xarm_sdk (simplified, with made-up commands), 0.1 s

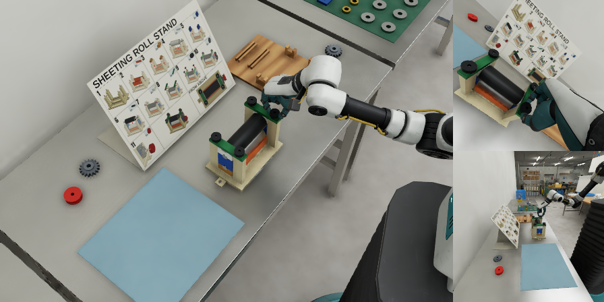R 449 -375 153, 1 1 -100, 96 -28 0, 10, tips 14 30 124, 15 65 125, 7 45 63, -10 43 56, -22 42 51. Base. Camera 300 501 1233, 18 -54 -82, -95 -31 0
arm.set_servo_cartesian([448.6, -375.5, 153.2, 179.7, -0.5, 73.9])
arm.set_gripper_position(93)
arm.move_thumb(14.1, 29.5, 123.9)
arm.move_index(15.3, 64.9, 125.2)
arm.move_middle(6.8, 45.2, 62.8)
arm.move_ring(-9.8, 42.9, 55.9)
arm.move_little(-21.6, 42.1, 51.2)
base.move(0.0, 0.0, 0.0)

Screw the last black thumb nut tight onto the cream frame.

arm.set_servo_cartesian([448.9, -375.5, 152.8, 180.2, -0.2, 46.9])
arm.set_gripper_position(0)
arm.move_thumb(17.0, 50.3, 116.9)
arm.move_index(18.5, 42.7, 117.2)
arm.move_middle(6.8, 44.7, 62.9)
arm.move_ring(-9.9, 42.2, 56.1)
arm.move_little(-21.4, 41.6, 50.8)
base.move(0.2, 0.1, 0.0)
